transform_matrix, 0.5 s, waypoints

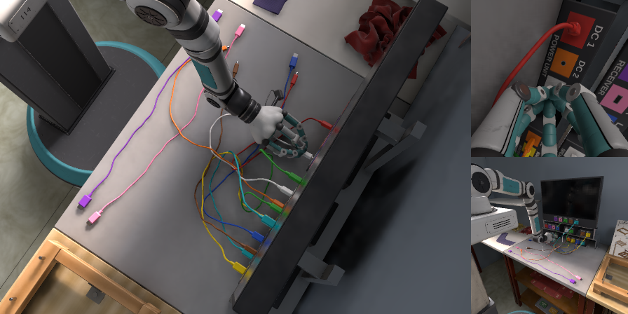R 736 103 38, 94 -1 -33, 26 -59 76, 4, tips 0 -12 145, 10 -4 145, 7 8 145, -5 6 145, -15 -1 147. Base. Camera 749 -245 1274, -11 19 -98, 85 53 1
matrix: 0.200 0.262 0.944 0.736 0.808 -0.589 -0.008 0.103 0.554 0.765 -0.329 0.038; gripper: 0.004; thumb: 0.000 -0.012 0.145; index: 0.010 -0.004 0.145; middle: 0.007 0.008 0.145; ring: -0.005 0.006 0.145; little: -0.015 -0.001 0.147
base: 0.000 0.000 0.000

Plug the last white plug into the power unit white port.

matrix: 0.193 0.245 0.950 0.760 0.806 -0.592 -0.011 0.104 0.560 0.768 -0.311 0.044; gripper: 0.000; thumb: 0.000 -0.008 0.143; index: 0.005 -0.002 0.143; middle: 0.002 0.003 0.142; ring: -0.001 0.002 0.141; little: -0.006 -0.002 0.142
